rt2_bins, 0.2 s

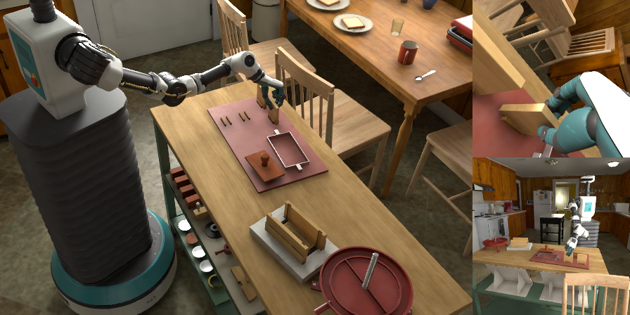R 652 -346 83, -14 -38 -91, 94 -34 0, 8, tips 15 33 125, 24 56 125, 7 55 126, -10 40 59, -21 39 54. Base. Camera -482 -1336 1244, 49 52 -69, 73 -68 1

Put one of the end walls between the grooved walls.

0 122 122 145 127 127 124 255 128 128 128 128 128 128 128 128 128 128 128 128 128 129 127 128 128 128
